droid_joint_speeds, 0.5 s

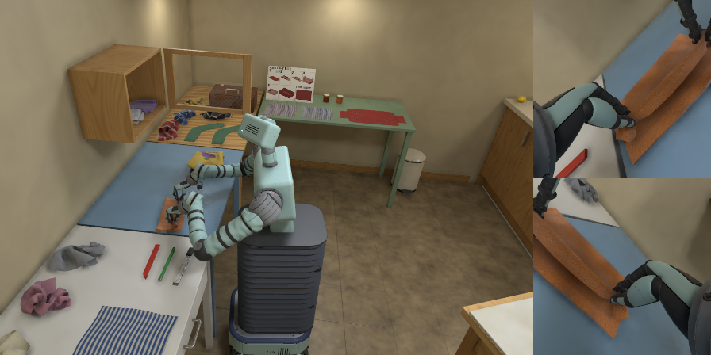R joints 22 43 -18 119 48 -82 60, 507 -234 37, 16 8 -98, 98 9 17, 1, tips 12 31 106, 18 45 106, 3 44 106. L joints 57 18 -58 100 40 -99 101, 506 -53 37, 15 -10 -98, -98 14 -16, 1, tips 13 -29 106, 17 -43 106, 3 -43 107. Torso joints 218. Base. Camera 143 1404 1227, -5 -84 -54, -100 3 5

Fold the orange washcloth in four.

[0.19, 0.12, -0.04, -0.14, 0.51, -0.18, -0.13, 1.00, 0.000, 0.000, 0.000, 0.000, 0.000, 0.000, 0.000, 0.000, 0.000, 0.08, 0.03, 0.09, -0.05, 0.41, -0.01, -0.24, 1.00, 0.000, 0.000, 0.000, 0.000, 0.000, 0.000, 0.000, 0.000, 0.000, 0.000, 0.000, 0.000, 0.000]
